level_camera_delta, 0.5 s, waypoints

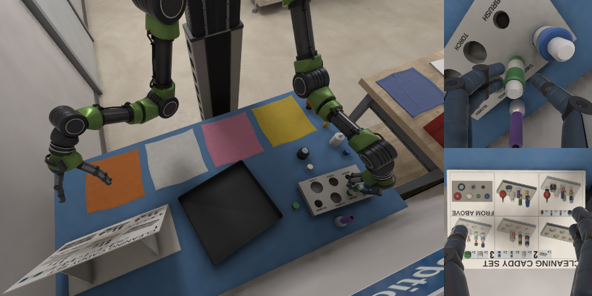R -476 681 214, 21 83 -51, 89 5 44, 126, tips 0 -75 146, 12 74 147, -12 74 147. L 514 825 252, -2 100 1, 83 2 -55, 33, tips 0 25 146, 12 -24 146, -12 -26 147. Base. Camera 1738, -2 88 47, 100 3 0

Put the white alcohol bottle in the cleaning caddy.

L501487501500500500503t500502500i500499500m500500499 B500500500
